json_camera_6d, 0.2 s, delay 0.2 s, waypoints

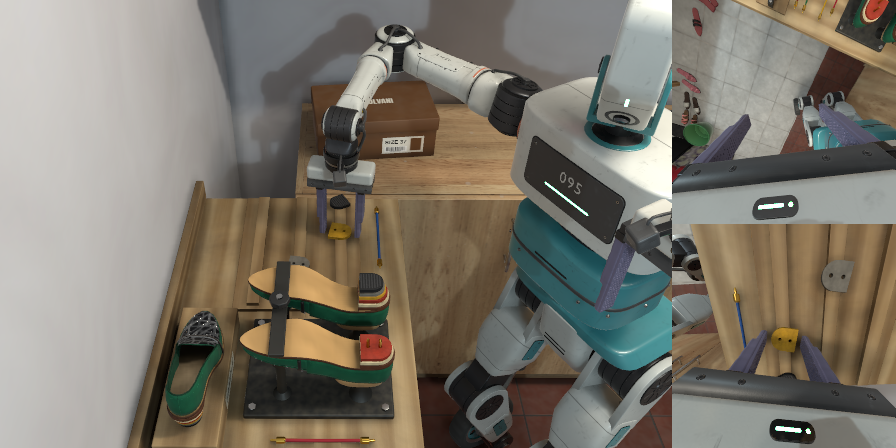R 10 8 1422, -1 75 66, -98 -13 14, 63. L 377 138 811, 0 75 66, -49 -58 65, 128. Camera 1857, 0 -75 -66
{"right": {"position": [0.010, 0.008, 1.422], "rotation": [-0.190, 0.649, -0.737, -0.982, -0.130, 0.139], "gripper": 0.063}, "left": {"position": [0.377, 0.138, 0.811], "rotation": [-0.870, 0.322, -0.372, -0.492, -0.575, 0.653], "gripper": 0.128}}

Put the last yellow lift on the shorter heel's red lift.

{"right": {"position": [0.009, 0.009, 1.423], "rotation": [-0.188, 0.648, -0.738, -0.982, -0.130, 0.136], "gripper": 0.037}, "left": {"position": [0.377, 0.138, 0.811], "rotation": [-0.870, 0.323, -0.373, -0.493, -0.575, 0.653], "gripper": 0.128}}
